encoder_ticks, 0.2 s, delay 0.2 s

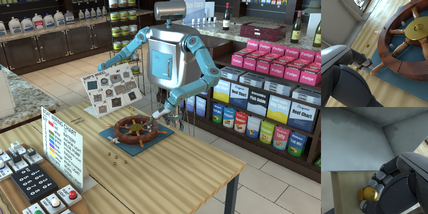R joints -8 54 -3 93 82 -52 -52, 368 -401 18, 0 1 -100, 73 69 0, 25, tips 15 27 124, 21 67 125, 4 67 125. L joints 48 57 -49 77 82 -51 -25, 539 381 119, 0 0 -100, -86 52 0, 96, tips 15 11 123, 21 -104 125, 4 -104 125. Torso joints 425. Base. Camera 1521 1383 991, -62 -63 -47, -70 72 -3
1959,2660,2015,3108,2981,1452,1461,25,15,27,124,21,67,125,4,67,125,2592,2694,1486,2919,2984,1472,1767,96,15,11,123,21,-104,125,4,-104,125,425,0,0,2048

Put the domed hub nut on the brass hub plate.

1956,2665,2019,3116,2982,1450,1468,10,17,43,120,20,57,122,5,61,123,2591,2694,1486,2920,2984,1472,1767,96,15,11,123,21,-104,125,4,-105,125,425,0,0,2048
